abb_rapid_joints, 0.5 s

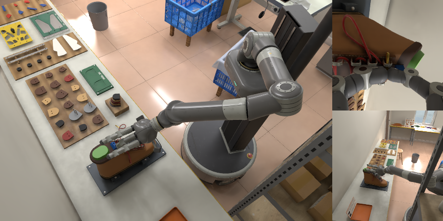R joints -80 75 -71 106 -27 -32 89, 751 304 205, 85 12 -51, 43 42 80, 0, tips 0 -12 158, 30 105 171, 0 8 160, -30 107 170. Torso joints 866. Base. Camera 701 771 1128, -16 -55 -82, -98 21 5
MoveAbsJ [-80.5,75.1,-70.9,106.0,-27.1,-31.7,89.5], vmax, fine, tool0;
g_MoveTo 0.0;
Set_thumb [0.0,-11.7,157.8];
Set_index [30.3,105.2,170.7];
Set_middle [0.0,7.8,159.9];
Set_ring [-30.3,107.5,170.2];
Set_torso [865.9];
Set_base [0.0,0.0,0.0];

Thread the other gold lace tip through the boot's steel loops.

MoveAbsJ [-81.9,78.9,-73.4,106.8,-23.0,-34.9,86.5], vmax, fine, tool0;
Set_thumb [0.0,-10.3,156.9];
Set_index [30.3,105.0,170.8];
Set_middle [0.0,5.1,158.3];
Set_ring [-30.3,107.1,170.4];
